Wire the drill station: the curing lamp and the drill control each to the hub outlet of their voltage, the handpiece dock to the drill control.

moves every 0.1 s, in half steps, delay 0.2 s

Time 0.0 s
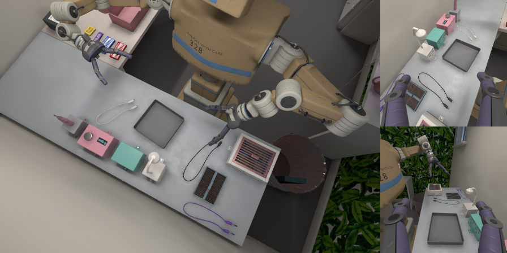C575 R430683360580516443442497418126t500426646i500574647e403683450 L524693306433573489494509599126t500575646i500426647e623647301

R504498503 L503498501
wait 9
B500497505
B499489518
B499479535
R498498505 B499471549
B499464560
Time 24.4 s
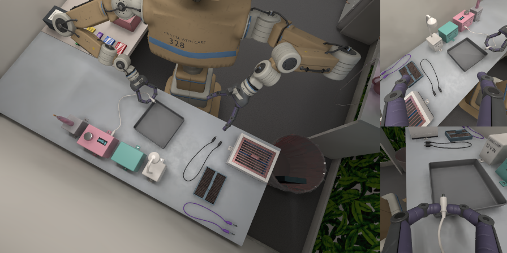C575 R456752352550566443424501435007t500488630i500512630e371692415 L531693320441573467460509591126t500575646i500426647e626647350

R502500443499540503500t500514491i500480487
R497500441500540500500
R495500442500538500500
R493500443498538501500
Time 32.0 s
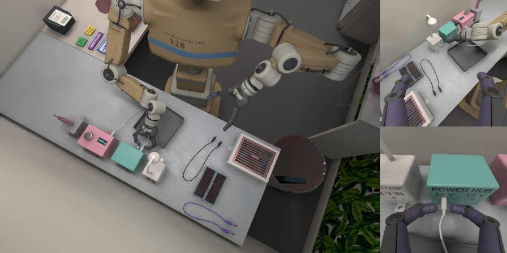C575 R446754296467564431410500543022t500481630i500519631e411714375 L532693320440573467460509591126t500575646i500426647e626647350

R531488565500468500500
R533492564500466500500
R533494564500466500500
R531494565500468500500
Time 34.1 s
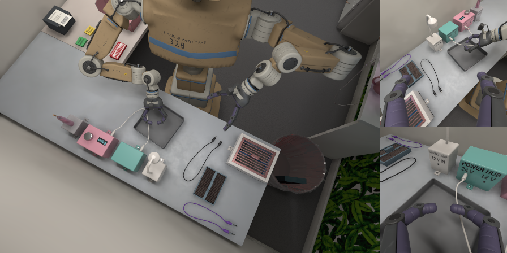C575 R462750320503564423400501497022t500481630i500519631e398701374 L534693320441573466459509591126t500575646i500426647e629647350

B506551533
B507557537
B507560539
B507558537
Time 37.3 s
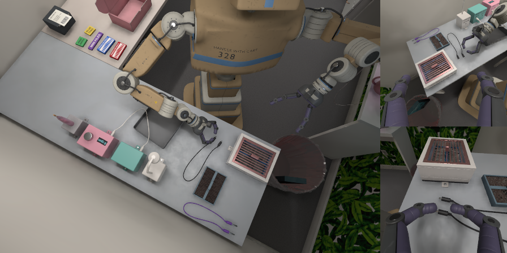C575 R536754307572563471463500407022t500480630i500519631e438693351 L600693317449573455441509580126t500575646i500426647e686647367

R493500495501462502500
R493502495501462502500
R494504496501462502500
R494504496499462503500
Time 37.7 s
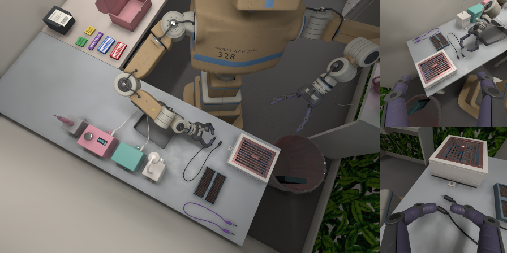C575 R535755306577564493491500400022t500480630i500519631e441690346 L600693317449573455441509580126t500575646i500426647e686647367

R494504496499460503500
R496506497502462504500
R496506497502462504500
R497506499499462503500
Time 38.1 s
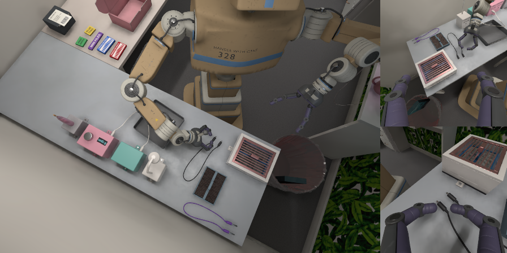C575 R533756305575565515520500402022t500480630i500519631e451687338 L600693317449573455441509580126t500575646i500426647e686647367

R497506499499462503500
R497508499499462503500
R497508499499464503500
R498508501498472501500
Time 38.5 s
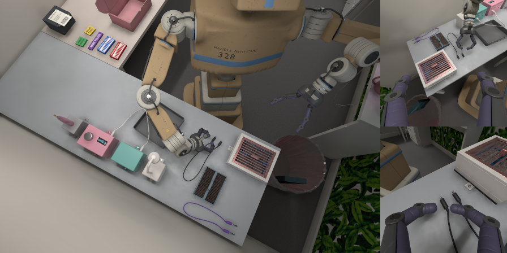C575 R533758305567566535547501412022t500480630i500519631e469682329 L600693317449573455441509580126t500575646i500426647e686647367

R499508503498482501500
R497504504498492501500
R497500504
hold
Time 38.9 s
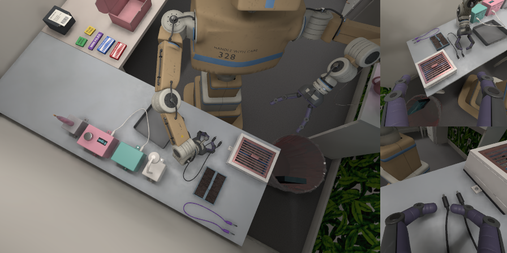C575 R532760305560566544559500419022t500480630i500519631e481682327 L600693317449573455441509580126t500575646i500426647e686647367

hold
R514512513
R528526519499500503500
R524530517
R511526512500500500500
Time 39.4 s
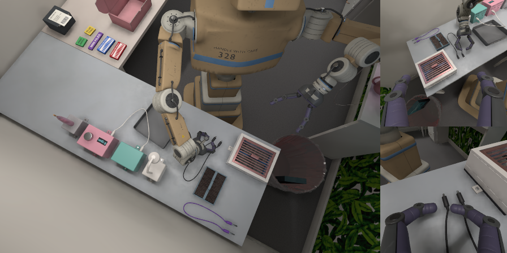C575 R534763306560567544559500419022t500480630i500519631e483684327 L600693317449573455441509580126t500575646i500426647e686647367

R498518514
R490506516
R489504517
R488506515
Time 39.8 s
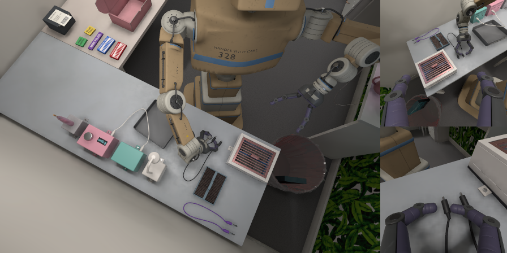C575 R537768308560567544559500420022t500480630i500519631e483687328 L600693317449573455441509580126t500575646i500426647e686647367

R490508512
R495508512
R497504508
hold
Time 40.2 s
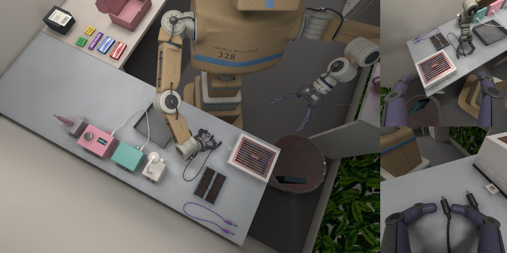C575 R535770310560567544559500420022t500481630i500519631e480688328 L600693317449573455441509580126t500575646i500426647e686647367

hold
Rt500505501i500495501
hold
Rt500505500i500495500
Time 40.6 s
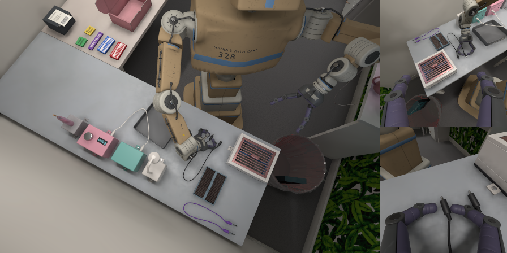C575 R535770311560567544559500420020t500482630i500519630e480688328 L600693317449573455441509580126t500575646i500426647e686647367

Rt500498500i500495500
Ri500495500
Ri500495500
Ri500495501
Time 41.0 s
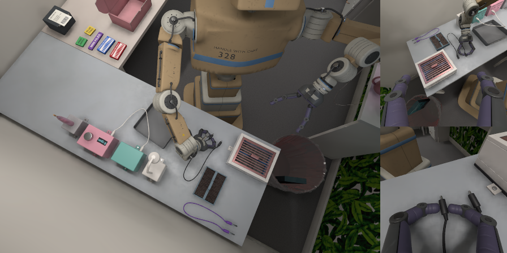C575 R535770311560567544559500420012t500484629i500513630e480688328 L600693317449573455441509580126t500575646i500426647e686647367

Rt500503499i500497498
Rt500508497i500490494
Rt500513493i500484488
Rt500513493i500483489
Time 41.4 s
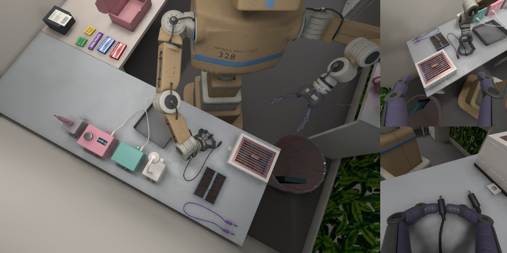C575 R535770311560567544559500420009t500485629i500510629e480688328 L600693317449573455441509580126t500575646i500426647e686647367

Rt500514492i500482489
hold
hold
hold
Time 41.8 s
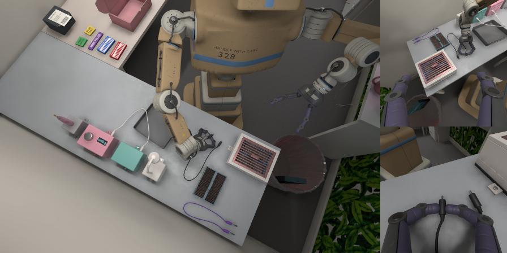C575 R534770311560567544559501420008t500486629i500510629e480688329 L600693317449573455441509580126t500575646i500426647e686647367

R496480497500502500500
R495460494499508498500
R495460496502520495500t500512493i500483490
R494470496505530493500t500508495i500488494e427500515
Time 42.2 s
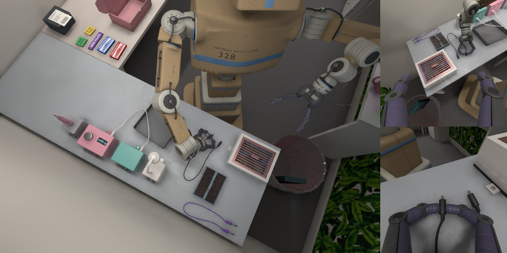C575 R534767310561567543557500418007t500486629i500510629e477686328 L600693317449573455441509580126t500575646i500426647e686647367

R494476496504534491500t500506497i500491496
R495476496503536489500t500507496
R495478494503538489500t500508495i500489494
R496480493503538489500t500507496i500491496
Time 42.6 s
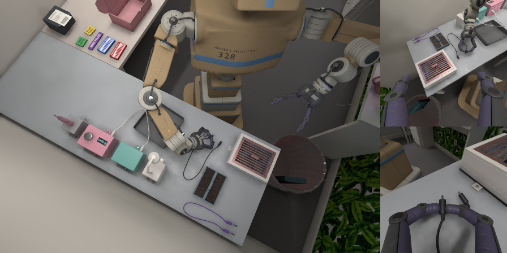C575 R534761308573562529536500407007t500486630i500510630e460687334 L600693317449573455441509580126t500575646i500426647e686647367

R496480493502536490500t500508495i500489494
R495480494502536490500t500506496i500492496
R495480494501536488500t500507496i500491496
R495480494499538489500
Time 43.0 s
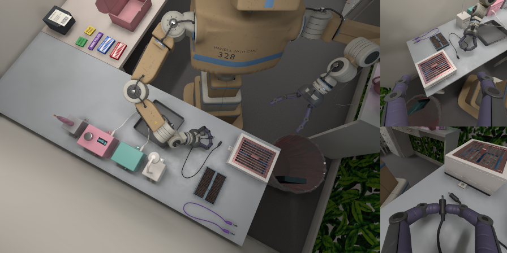C575 R533757306582556508510501400007t500486630i500510630e446693343 L600693317449573455441509580126t500575646i500426647e686647367

R495480494499538489500t500506496i500492496
R496482493499536489500
R496482493497536490500t500507495i500490494
R496480493495538489500t500507496i500491496
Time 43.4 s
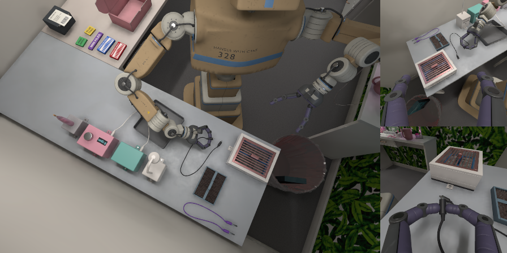C575 R532754303585550485482501402007t500486630i500510630e438697354 L600693317449573455441509580126t500575646i500426647e686647367

R495482494495538489500t500506496i500492496e480512535
R495482494495536489500t500507496i500491496
R495482494495536491500t500506496i500492496
R494482492495536491500
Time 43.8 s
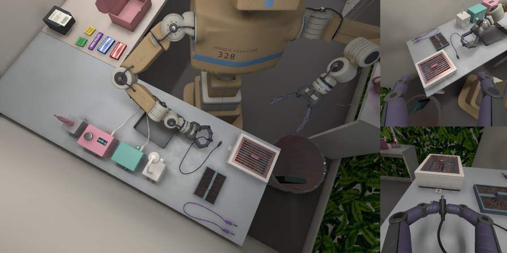C575 R531750301581543461456500410007t500486630i500510630e433700362 L600693317449573455441509580126t500575646i500426647e686647367

R493482495493536490500
R491482496491538491500t500507495i500490495
R491484496492538493500t500507496i500491496
R491484496492538493500t500508495i500489494
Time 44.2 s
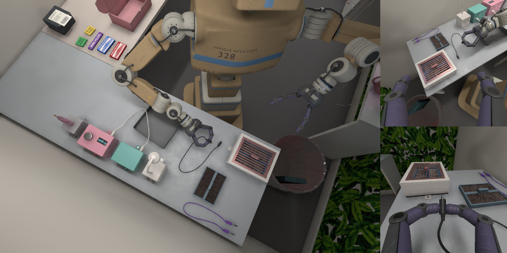C575 R529746298570536438434500425007t500486630i500510630e432705368 L600693317449573455441509580126t500575646i500426647e686647367

R487484497492538493500t500510494i500487493
R486486498490536494500t500511493i500485491
R486486498490536494500t500512492i500483490
R481486498491538496500t500513491i500481488
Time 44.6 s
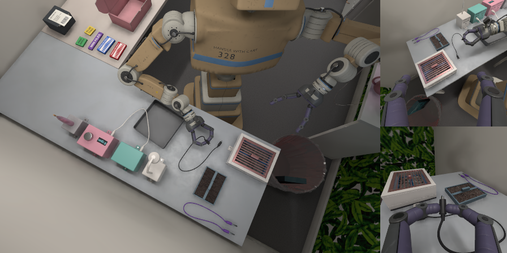C575 R526743297552530420416500445007t500486630i500510630e437714374 L600693317449573455441509580126t500575646i500426647e686647367

R454478503495538498500e534540527
R425472507498538501500t500515491i500480488e512518528
R407474512501536502500
R399480518501536502500
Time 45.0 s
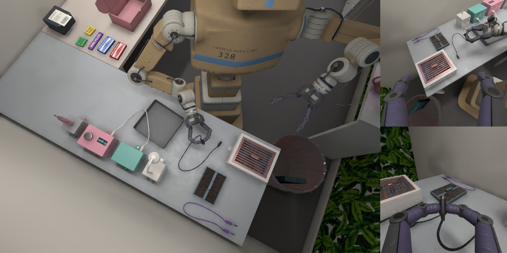C575 R515739297530527408405501469007t500487630i500510630e442722380 L600693317449573455441509580126t500575646i500426647e686647367

R398488525501536502500
R398492530501536502500
R400494529501536502500e510518563
R400494529501536502500e519522576
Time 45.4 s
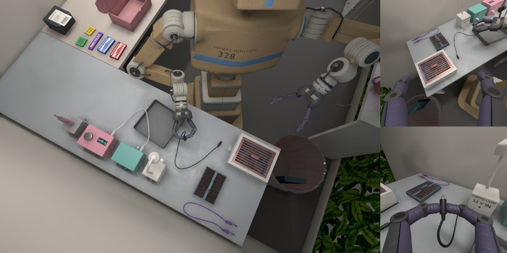C575 R493737301505529405400501495007t500487630i500511631e441722389 L600693317449573455441509580126t500575646i500426647e686647367

R400496529501536502500e524520578
R398494530501536502500e528516573
R398494530503536501500e533514569
R400494529502536499500e538514561
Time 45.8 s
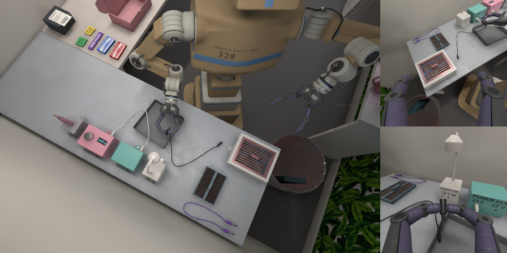C575 R471737308481532407402500520007t500487630i500511631e444725405 L600693317449573455441509580126t500575646i500426647e686647367

R397496531500536500500e544514556
R398496530501536502500e539514541
R398496530503536501500e538514526
R398496530502536499500e529512512
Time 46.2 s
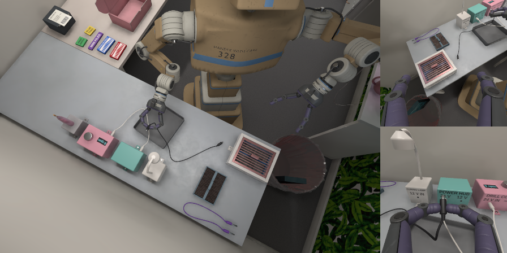C575 R449737314458534416410500544007t500487630i500511631e450727417 L600693317449573455441509580126t500575646i500426647e686647367

R397496531502536499500e530514505
R398498530502536499500e521512494
R399506527504536498500
R406514519503532496500
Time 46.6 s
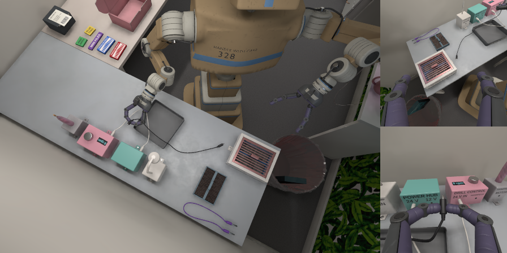C575 R427737321439536430425500566007t500487630i500511631e455729419 L600693317449573455441509580126t500575646i500426647e686647367

R451524496507512492500
R502534477513490486500
R537534467518478482500
R551530467519476481500
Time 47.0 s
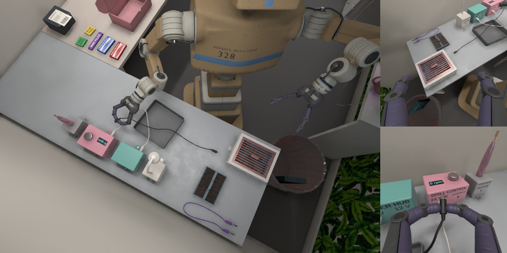C575 R416743320435544438431500572007t500487630i500511631e449726417 L600693317449573455441509580126t500575646i500426647e686647367

R548524471517476485500
R541522475516478487500
R536524475514480488500
R535534471516480487500
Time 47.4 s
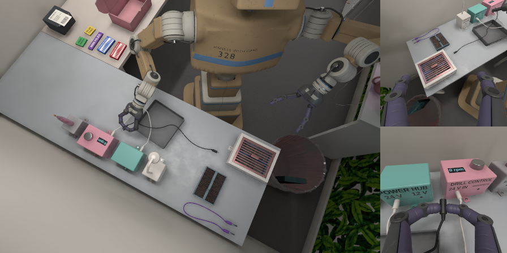C575 R425749313451558436421500561007t500487630i500511631e440720416 L600693317449573455441509580126t500575646i500426647e686647367

R533546463518478486500e567564452
R524548463513484491500e550546452
R512542467506490495500e514516466
R502524481e496500484
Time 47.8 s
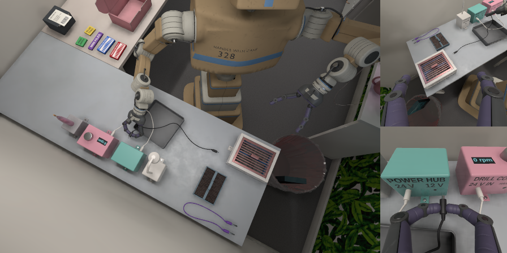C575 R430758306463569437414500551007t500487630i500511631e449728409 L600693317449573455441509580126t500575646i500426647e686647367

R500508496e497500495
Rt500512491i500483490e501502497
Rt500508494i500488495
Rt500507495i500490496
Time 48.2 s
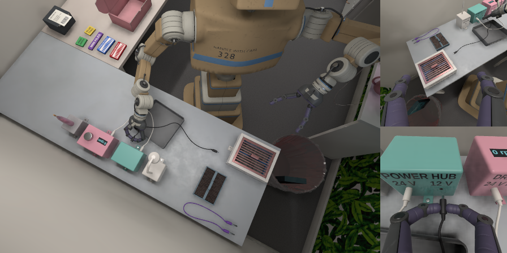C575 R430762303465569437413500549007t500487630i500511631e448728407 L600693317449573455441509580126t500575646i500426647e686647367

hold
R501496502i500490495
R502496499
hold
hold
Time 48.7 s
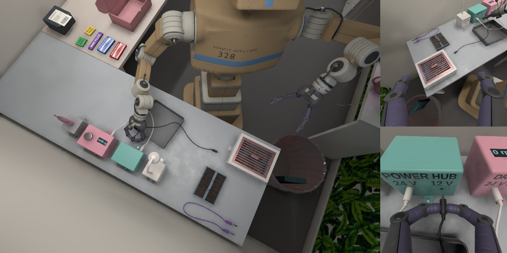C575 R431762303465569437413500549007t500487630i500511631e448728407 L600693317449573455441509580126t500575646i500426647e686647367

hold
R500496500496502502500
R500496496491502505500
R499496494488500506500
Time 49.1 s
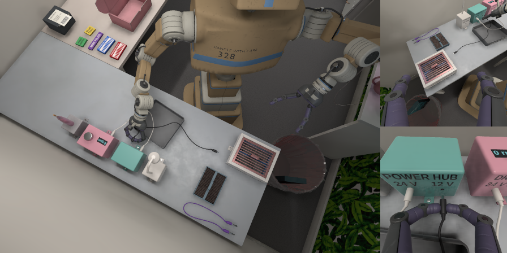C575 R431762303464569437413500549007t500487630i500511631e448728407 L600693317449573455441509580126t500575646i500426647e686647367

R497496495489500505500
R496496493
R495498491
R495498491
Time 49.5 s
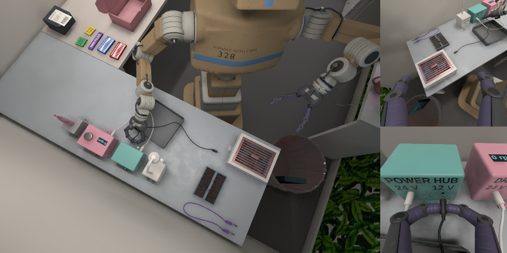C575 R430761301462563432413501549007t500487630i500511631e445725408 L600693317449573455441509580126t500575646i500426647e686647367

R495496491
R497496495
Rt500508494i500488494
R501498502t500510493i500486492
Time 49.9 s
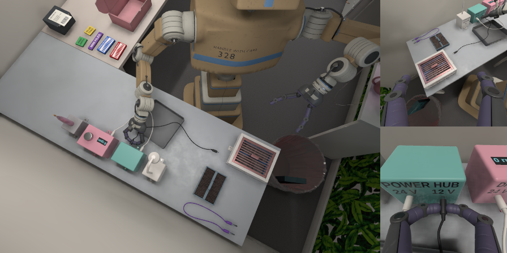C575 R429761299462563433413500550007t500487630i500511631e445726406 L600693317449573455441509580126t500575646i500426647e686647367

hold
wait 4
Rt500507495i500489495
R500498500
R499498498
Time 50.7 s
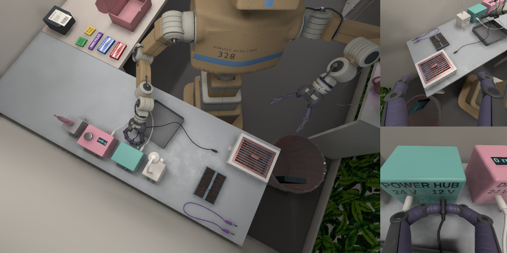C575 R429761299462563432413501550007t500487630i500511631e445726406 L600693317449573455441509580126t500575646i500426647e686647367

Rt500508494i500487493
R498496496t500510493i500485492
Rt500511492i500483490
R497496495t500513491i500481488
R496496493t500514490i500479486
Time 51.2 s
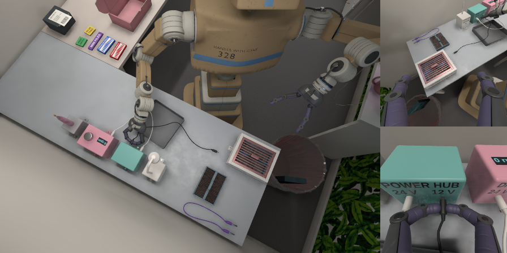C575 R429761299462563433413500549007t500487629i500511631e445726406 L600693317449573455441509580126t500575646i500426647e686647367

R495496491t500515489i500477484
R495496489
R495496489
R494496488
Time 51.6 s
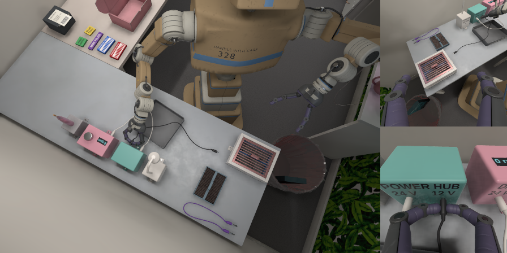C575 R429761298462563433413500549007t500487629i500511630e445726405 L600693317449573455441509580126t500575646i500426647e686647367

R495496489
R495496489
R494496488
R493496486
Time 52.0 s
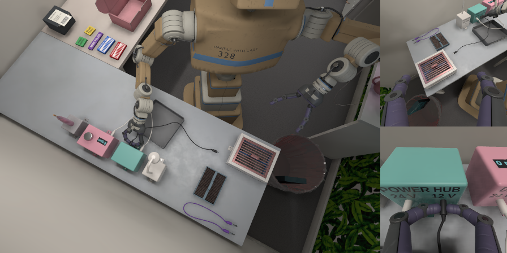C575 R428761297462563433413500549007t500488629i500511630e445726404 L600693317449573455441509580126t500575646i500426647e686647366

Rt500514491i500476483
R491496487
hold
hold
R495496494
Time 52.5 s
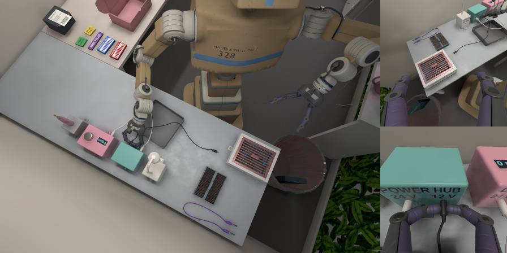C575 R428762297462564433413500549007t500488628i500512630e445727404 L600693317449573455441509580126t500575646i500426647e686647366

R498496501t500511494i500481489
R500496500t500504498i500493497
Rt500499500i500501500
Rt500497500i500503500
Rt500496500i500503500
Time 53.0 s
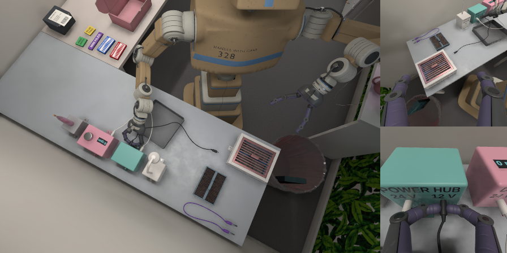C575 R428761297462563433413500549007t500487629i500512630e445726404 L600693317449573455441509580126t500575646i500426647e686647366

hold
Rt500499500
hold
R500494504t500498500i500504500
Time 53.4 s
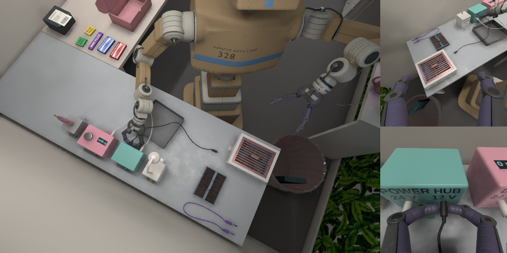C575 R428761297462563432413501549014t500484629i500515630e445727404 L600693317449573455441509580126t500575646i500426647e686647367

R501480506t500497501
R506466508
R519458511500494500500e503502505
R531458513498484501500e505502511
R542464512498474501500e505502513
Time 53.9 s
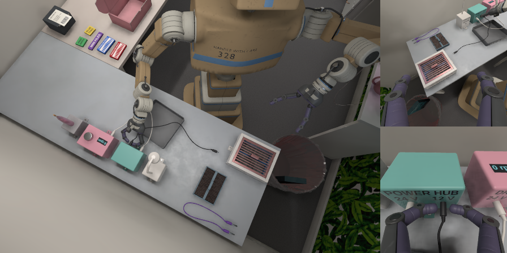C575 R429757298462563432413501549021t500481630i500518630e446727405 L600693317449573455441509580126t500575646i500426647e686647367

R550474510498466501500e497496513
R556484507498462501500e486488512
R556488505496462500500e479484511
R557490502496462500500e479484506
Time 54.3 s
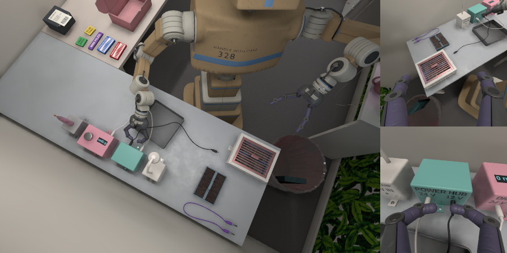C575 R439750300476562425405500530021t500481630i500519630e445726409 L600693317449573455441509580126t500575646i500426647e686647367

R558492504497462499500
R560494503497460499500
R557496502497462499500
R556496500497462499500
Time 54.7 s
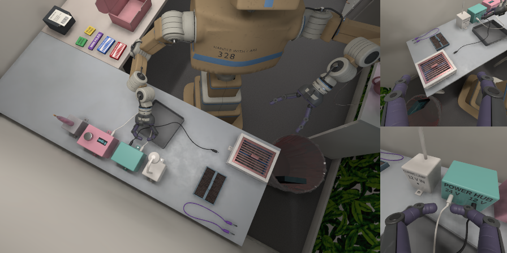C575 R452749300498560420400500503021t500481630i500519630e441722410 L600693317449573455441509580126t500575646i500426647e686647367

R558496499496462497500
R558498499496462497500
R558498499495460498500
R558496499495460498500
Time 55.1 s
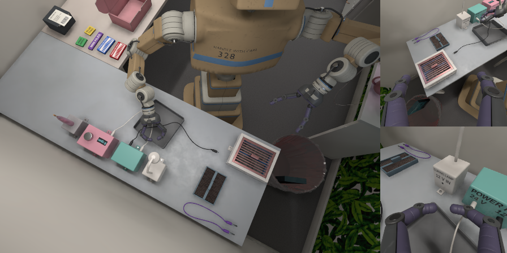C575 R465749300520558421403501475021t500481630i500519630e438720408 L600693317449573455441509580126t500575646i500426647e686647367

R558498499497462499500
R562498498499464498500
R565500496499464498500
R582502494501464502500
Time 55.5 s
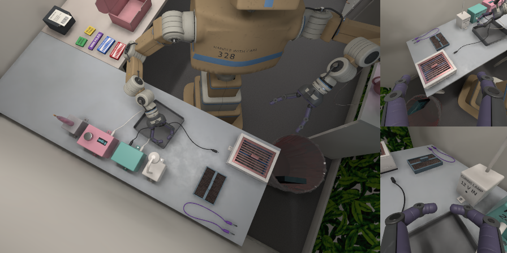C575 R478749299542556429414500449021t500481630i500519630e436719401 L600693317449573455441509580126t500575646i500426647e686647367

R597502493504466503500
R605504489505468504500
R606506488505468506500
R604508487505468506500
